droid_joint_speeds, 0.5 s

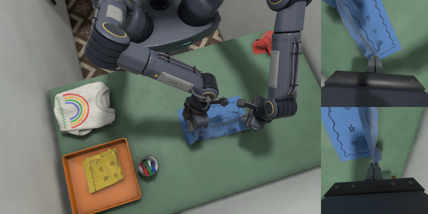R joints -6 54 31 92 -76 66 -15, 542 -49 106, 34 -22 -91, 94 1 35, 2. L joints -6 51 -7 73 -10 61 -121, 566 169 85, -8 -10 -99, -78 63 0, 2. Torso joints 494. Base. Camera 653 -196 984, -24 7 -97, 29 96 0

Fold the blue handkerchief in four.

[-0.15, -0.03, -0.21, 0.57, -0.67, -0.22, 0.96, 0.97, -0.07, -0.07, -0.04, 0.34, -0.14, -0.29, 0.00, 0.97, 0.000, 0.000, 0.000, 0.000]
